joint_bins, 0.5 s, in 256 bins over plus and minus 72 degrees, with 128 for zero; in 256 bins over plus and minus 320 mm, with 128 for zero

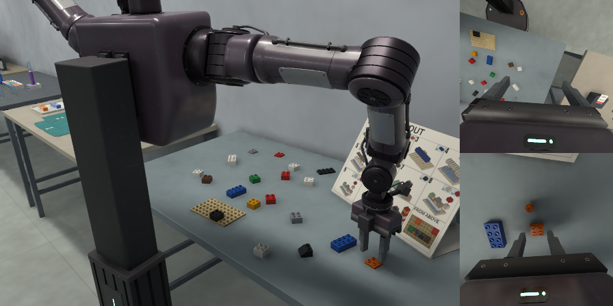R joints 73 92 -118 105 -46 -10 -63, 275 -465 39, 0 0 -100, -31 -95 0, 44. L joints 19 137 -6 124 -75 45 120, 320 399 445, 0 0 -100, 0 100 0, 110. Torso joints 871. Base. Camera -574 -754 658, 70 61 -37, 63 -77 -7

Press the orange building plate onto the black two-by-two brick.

123 121 125 122 136 129 129 103 129 128 128 128 128 128 128 255 128 128 128 128
